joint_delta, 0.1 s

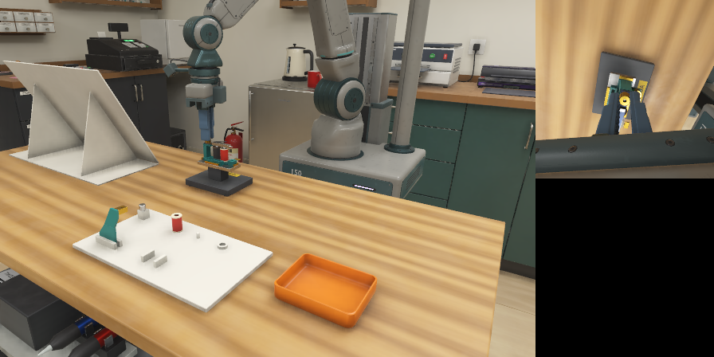R joints 27 11 -1 120 0 49 -135, 413 -182 122, -1 0 -100, -95 -31 1, 12. Torso joints 453. Base. Camera 1090 414 353, -79 -50 -36, -54 84 1

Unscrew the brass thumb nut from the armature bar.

R502500503497499503481488 B500500500
